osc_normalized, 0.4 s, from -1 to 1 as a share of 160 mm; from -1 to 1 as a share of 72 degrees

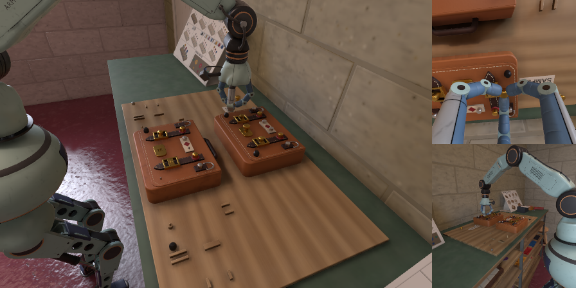R 515 -306 102, 2 1 -100, 82 58 2, 9, tips 0 -13 131, 11 6 131, -11 6 131. Base. Camera 22 -775 503, 52 57 -63, 75 -66 3

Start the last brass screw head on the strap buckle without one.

[-0.566, -0.128, 0.018, -0.001, 0.000, 0.330, 1.00, 0.000, 0.000, 0.000, 0.000, 0.000, 0.000, 0.000, 0.000, 0.000, 0.000, 0.000, 0.000]
